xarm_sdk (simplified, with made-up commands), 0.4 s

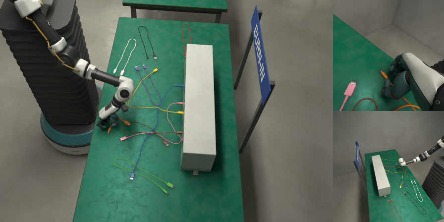R 340 -511 11, 5 -29 -96, -98 -20 1, 13, tips 17 27 106, 17 67 107, 7 44 74, -10 40 66, -21 39 59. Base. Camera 570 -1341 1344, 3 57 -82, 100 -1 3
arm.set_servo_cartesian([339.8, -511.0, 11.1, 179.7, -17.0, -78.6])
arm.set_gripper_position(113)
arm.move_thumb(17.0, 27.3, 106.0)
arm.move_index(17.5, 66.6, 107.1)
arm.move_middle(6.5, 43.6, 73.8)
arm.move_ring(-9.9, 40.0, 65.6)
arm.move_little(-21.0, 39.3, 59.2)
base.move(0.0, 0.0, 0.0)

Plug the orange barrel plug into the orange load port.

arm.set_servo_cartesian([342.4, -516.8, -9.4, 179.5, -17.0, -81.4])
arm.set_gripper_position(118)
arm.move_thumb(17.1, 26.5, 106.9)
arm.move_index(17.6, 67.4, 108.0)
arm.move_middle(6.5, 43.6, 74.4)
arm.move_ring(-10.0, 40.2, 66.4)
arm.move_little(-21.1, 39.3, 60.2)
base.move(-0.2, 0.1, 0.0)
